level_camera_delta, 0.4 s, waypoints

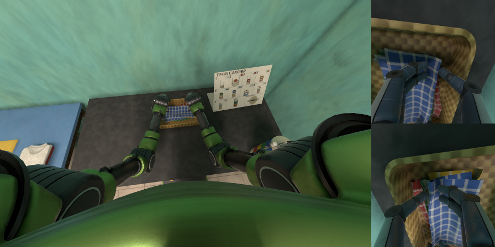R 36 823 546, -2 99 15, 10 15 -98, 20, tips 0 -19 145, 12 18 147, -12 18 147. L -154 825 536, -2 99 15, -10 -15 98, 20, tips 0 19 146, 12 -18 146, -12 -18 147. Base. Camera 867, 0 90 43, 100 0 0

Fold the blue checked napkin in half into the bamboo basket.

R499483517520500502501t500500500i500500499m500500500 L500481511521500502501t500500500i500500500m500500500 B500500500
